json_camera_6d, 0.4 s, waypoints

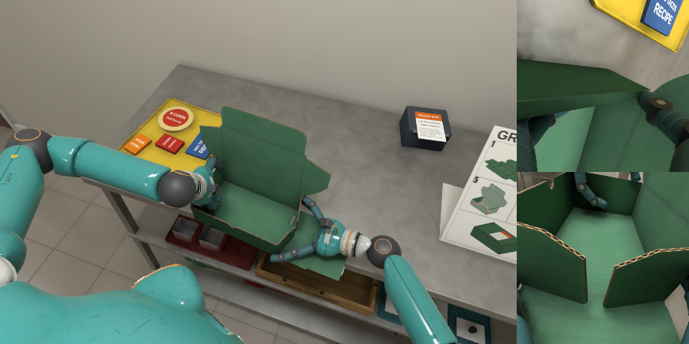R 70 134 847, -86 -17 48, 39 -83 40, 126, tips 0 -88 138, 12 86 140, -12 83 141. L -110 29 884, 20 -2 98, 12 -99 -4, 66, tips 0 44 145, 12 -40 147, -12 -39 147. Base. Camera 1633, 0 -62 -79
{"right": {"position": [0.070, 0.134, 0.847], "rotation": [-0.331, -0.533, -0.779, 0.390, -0.829, 0.402], "gripper": 0.126, "thumb": [0.000, -0.088, 0.138], "index": [0.012, 0.086, 0.140], "middle": [-0.012, 0.083, 0.141]}, "left": {"position": [-0.110, 0.029, 0.884], "rotation": [-0.973, -0.130, 0.191, 0.124, -0.991, -0.043], "gripper": 0.066, "thumb": [0.000, 0.044, 0.145], "index": [0.012, -0.040, 0.147], "middle": [-0.012, -0.039, 0.147]}, "base": [0.000, 0.000, 0.000]}

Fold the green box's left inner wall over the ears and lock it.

{"right": {"position": [0.070, 0.132, 0.848], "rotation": [-0.331, -0.531, -0.780, 0.387, -0.830, 0.402], "gripper": 0.126, "thumb": [0.000, -0.085, 0.140], "index": [0.012, 0.082, 0.141], "middle": [-0.012, 0.083, 0.141]}, "left": {"position": [-0.111, 0.036, 0.896], "rotation": [-0.976, -0.108, 0.189, 0.110, -0.994, 0.000], "gripper": 0.048, "thumb": [0.000, 0.017, 0.143], "index": [0.012, -0.032, 0.147], "middle": [-0.012, -0.039, 0.147]}, "base": [0.000, 0.000, 0.000]}
